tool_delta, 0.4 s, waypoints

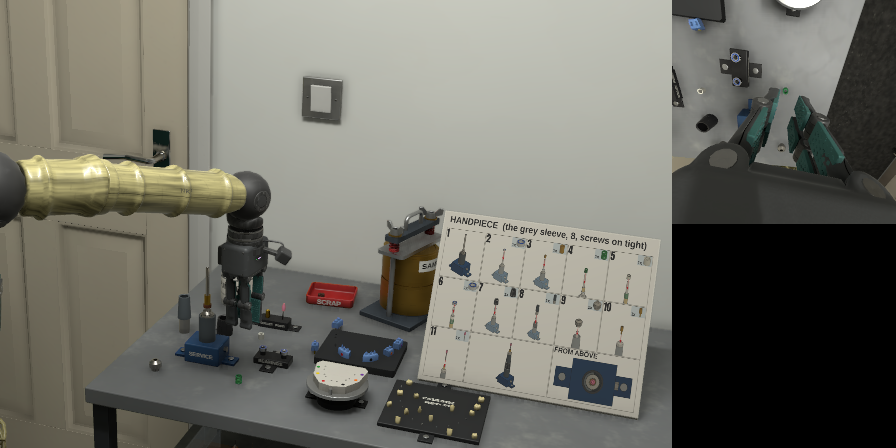R -131 753 1582, 0 100 0, -43 0 -90, 23. Base. Camera 896, 2 34 94, 100 -5 0

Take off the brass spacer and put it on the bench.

R444471412499500500499 B500500500
